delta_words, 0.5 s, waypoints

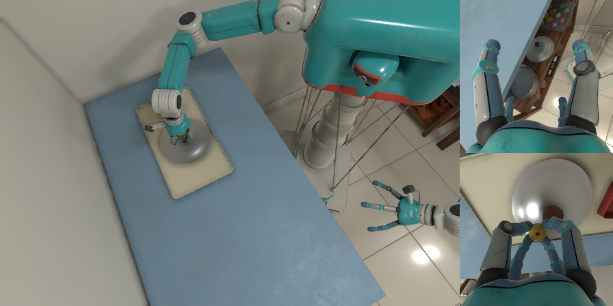R -215 857 461, 0 100 1, 47 0 88, 20, tips 0 -17 123, 20 0 123, 0 16 122, -14 0 122. L 403 898 215, -72 61 33, 17 -31 93, 126, tips 0 73 123, 73 0 123, 0 -73 123, -73 0 123. Base. Camera 965, -5 91 42, 100 6 0

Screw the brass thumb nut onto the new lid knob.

R left 13 down 1 away 33 ccw 4 close 15t500512494i480500489m500482491r517500491 L right 0 tipaway 0 B500500500
